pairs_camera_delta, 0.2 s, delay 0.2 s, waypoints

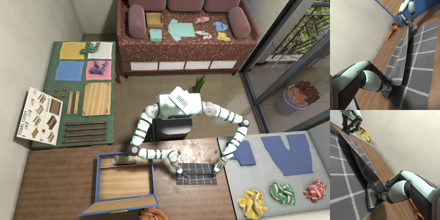R 114 512 1472, 4 64 76, 50 65 -57, 0, tips 12 35 104, 22 39 105, 2 38 106. L 397 503 1507, -18 57 80, 49 -66 57, 0, tips 9 -32 106, 16 -41 105, 4 -45 106. Base. Camera 1580, 9 -45 -89

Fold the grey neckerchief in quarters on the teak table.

R: position x=-1 y=-9 z=+18 rotation rx=-0.3 ry=+0.1 rz=-0.5 thumb thumb_x=+2 thumb_y=+16 thumb_z=-7 index index_x=-5 index_y=-9 index_z=-4 middle middle_x=+2 middle_y=-6 middle_z=-4 | L: position x=-1 y=-7 z=+23 rotation rx=-0.5 ry=+0.5 rz=+0.8 thumb thumb_x=+5 thumb_y=-23 thumb_z=-8 index index_x=+1 index_y=+11 index_z=-5 middle middle_x=+0 middle_y=+7 middle_z=-3 | base forward=+0 left=+0 turn_left=+0.0
